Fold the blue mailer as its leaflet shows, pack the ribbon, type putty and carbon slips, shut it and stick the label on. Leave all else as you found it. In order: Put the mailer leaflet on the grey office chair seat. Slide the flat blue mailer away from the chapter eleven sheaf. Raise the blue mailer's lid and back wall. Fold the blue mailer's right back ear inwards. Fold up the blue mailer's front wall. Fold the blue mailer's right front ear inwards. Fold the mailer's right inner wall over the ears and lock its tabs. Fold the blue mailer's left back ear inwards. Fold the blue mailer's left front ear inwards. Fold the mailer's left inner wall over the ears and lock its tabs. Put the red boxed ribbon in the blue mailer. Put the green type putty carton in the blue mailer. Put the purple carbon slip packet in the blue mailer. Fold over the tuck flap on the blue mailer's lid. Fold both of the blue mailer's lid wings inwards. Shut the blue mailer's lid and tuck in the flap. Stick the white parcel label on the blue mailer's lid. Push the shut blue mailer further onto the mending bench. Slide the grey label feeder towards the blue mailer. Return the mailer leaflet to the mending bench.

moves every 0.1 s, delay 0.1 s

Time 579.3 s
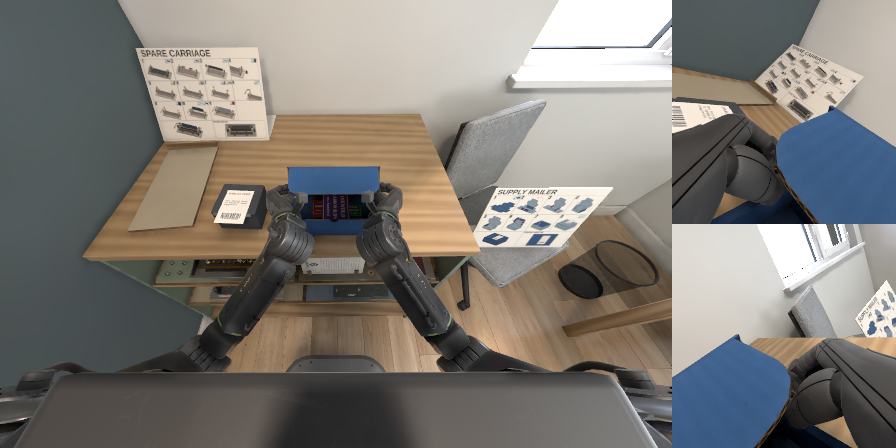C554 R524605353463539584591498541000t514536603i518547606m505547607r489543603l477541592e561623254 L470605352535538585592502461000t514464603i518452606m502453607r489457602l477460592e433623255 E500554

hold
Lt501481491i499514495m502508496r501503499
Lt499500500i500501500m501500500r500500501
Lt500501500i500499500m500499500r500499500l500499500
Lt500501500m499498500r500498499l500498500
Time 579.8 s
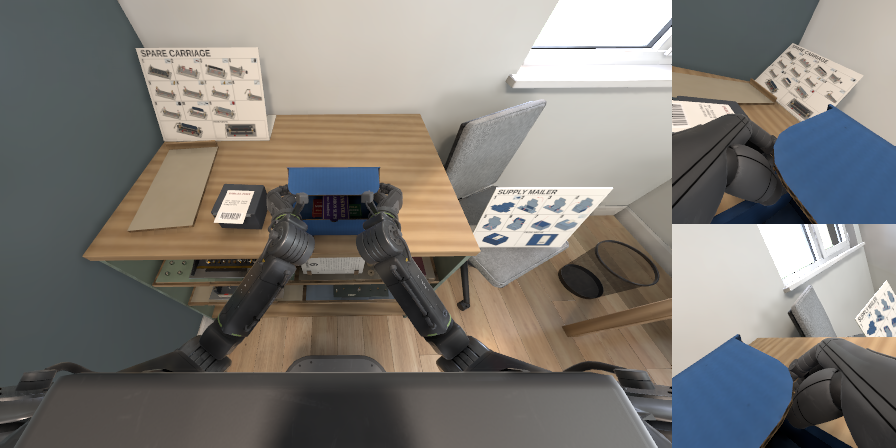C554 R524605353463539584591498541000t514536604i518547606m502546607r489543603l477541592e561623254 L471605352536539585592501461003t515466604i519449607m502452607r489456603l477460592e433623255 E500554

Lt500501499i499500499m500498499r500497500l500497500
Lt499502499i499499499m500498499r500497500l500496500
Lt499510500i499495498m500490499r500490500l499488500
Lt498515501i499489498m501487499r500486500l500481500
Lt499513501i500488498m501490499r500489499l500481500
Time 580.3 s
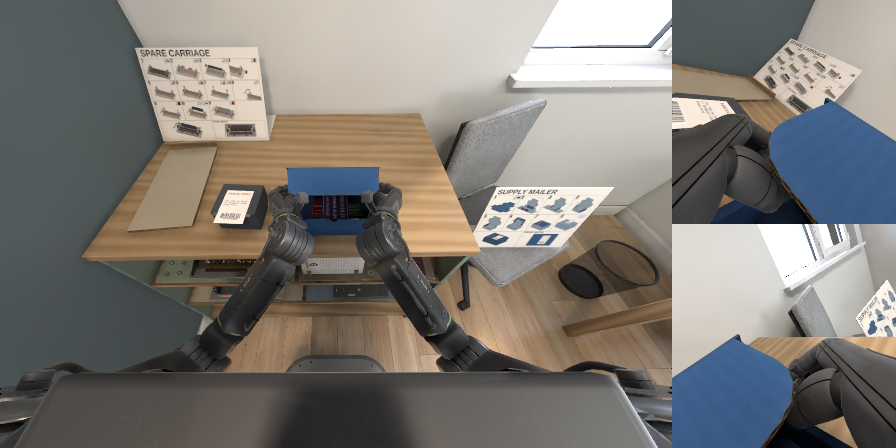C555 R524605353462539584591498541000t514536604i518547605m502546607r489543602l477541592e561623254 L471606352537540584591500459019t514474603i517442605m502442606r489446603l477448592e433623255 E500554

Lt499508501i500491499r500492500
R497504500 Li500499501m501499500r500496500
Li500503501l500499500
L499497496t500504500i500502501m500498500r500496500l500498500
L498494491t500503500r500497500
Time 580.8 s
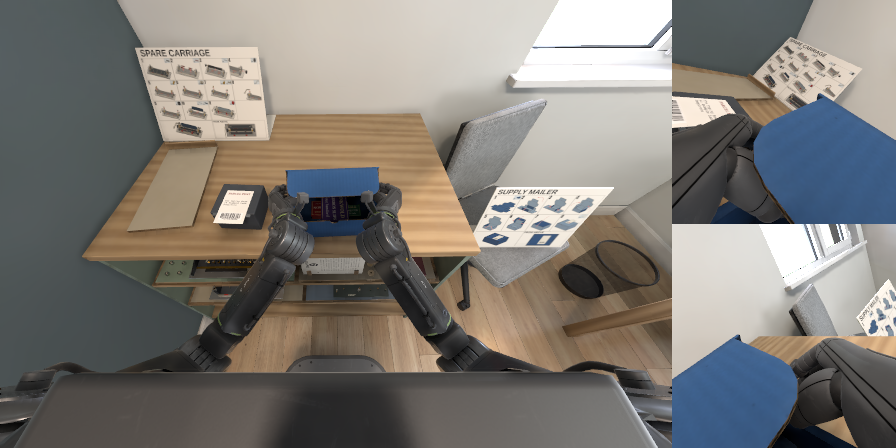C555 R524605352462539584591499542000t514536604i518546605m502545606r489543602l477541592e561623254 L472606352537541583591500459033t513483604i517437605m503438606r489438602l477435592e433623254 E500554

L498491482e503503487
L497490473m500499500e508506476
Rt504535477i498479489m502484490r502491496 L487493473500504501500t500505500i500495500m500495500r500495500l500495500e498505468
L471497482502511504500t500511500i500490500m500490500r500490500l500492500e472499466
L461494494503517507500t500511500i500489500m500490500r500489500l500492499
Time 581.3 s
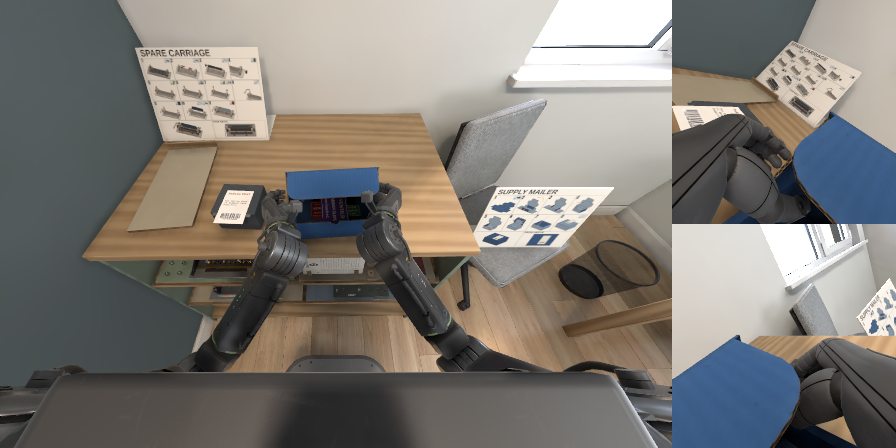C555 R524605352461539584591499542000t514535604i518546605m504545606r489542603l477541592e561623254 L467603343541541582589501455045t513489605i517431606m503431606r489431602l477429592e431624244 E500554

L464485503503520509500
L475474509503521509500l500497499
L487464512502521510500l499497499
L498460514501521511500e452466537
Ri498480490r503491495 L506459515501521512500e460464542
